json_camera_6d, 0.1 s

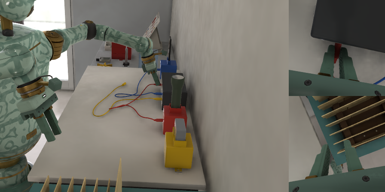R -244 101 907, 33 89 30, -21 38 -90, 27. L 67 -69 1728, 34 86 37, -2 40 -92, 11. Base. Camera 683, 4 -91 -40
{"right": {"position": [-0.244, 0.101, 0.907], "rotation": [0.920, -0.235, -0.314, -0.210, 0.382, -0.900], "gripper": 0.027}, "left": {"position": [0.067, -0.069, 1.728], "rotation": [0.940, -0.305, -0.151, -0.018, 0.398, -0.917], "gripper": 0.011}, "base": [0.000, 0.000, 0.000]}

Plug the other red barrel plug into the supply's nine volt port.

{"right": {"position": [-0.244, 0.101, 0.906], "rotation": [0.920, -0.235, -0.314, -0.210, 0.382, -0.900], "gripper": 0.027}, "left": {"position": [0.067, -0.069, 1.727], "rotation": [0.940, -0.305, -0.153, -0.021, 0.395, -0.918], "gripper": 0.000}, "base": [0.000, 0.000, 0.000]}
